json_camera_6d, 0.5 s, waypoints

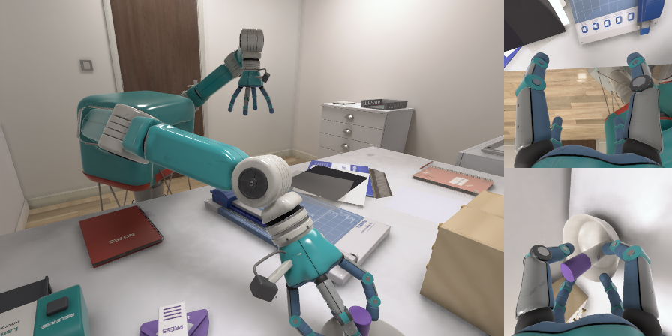R 120 200 328, 49 86 -13, 4 13 99, 56, tips 0 -35 123, 35 0 123, 0 35 123, -34 0 123. L -5 -203 888, -1 94 34, -23 33 -92, 126, tips 0 73 123, 73 0 123, 0 -73 123, -73 0 123. Camera 376, 1 -94 -34
{"right": {"position": [0.120, 0.200, 0.328], "rotation": [-0.870, 0.492, -0.026, 0.043, 0.128, 0.991], "gripper": 0.056, "thumb": [0.000, -0.035, 0.123], "index": [0.035, 0.000, 0.123], "middle": [0.000, 0.035, 0.123], "ring": [-0.034, 0.000, 0.123]}, "left": {"position": [-0.005, -0.203, 0.888], "rotation": [0.974, 0.090, -0.209, -0.227, 0.327, -0.917], "gripper": 0.126, "thumb": [0.000, 0.073, 0.123], "index": [0.073, 0.000, 0.123], "middle": [0.000, -0.073, 0.123], "ring": [-0.073, 0.000, 0.123]}}

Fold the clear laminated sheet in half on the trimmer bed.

{"right": {"position": [0.109, 0.140, 0.329], "rotation": [-0.879, 0.476, -0.024, 0.034, 0.112, 0.993], "gripper": 0.056, "thumb": [0.000, -0.035, 0.123], "index": [0.034, 0.000, 0.123], "middle": [0.000, 0.034, 0.123], "ring": [-0.034, 0.000, 0.123]}, "left": {"position": [-0.004, -0.175, 0.905], "rotation": [1.000, 0.010, 0.011, 0.010, 0.182, -0.983], "gripper": 0.098, "thumb": [0.000, 0.056, 0.124], "index": [0.052, 0.000, 0.124], "middle": [0.000, -0.052, 0.124], "ring": [-0.052, 0.000, 0.124]}}
